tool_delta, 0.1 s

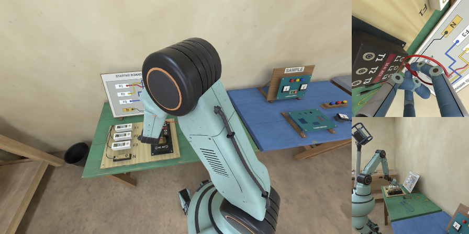R -142 609 417, -15 67 73, -19 -74 64, 17, tips 0 28 101, 11 2 145, -10 0 143. Base. Head -20 53. Camera 718, 0 80 60, 100 0 0

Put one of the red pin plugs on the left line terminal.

R499497507499502502485t500500500i485497492m511501495 B500500500
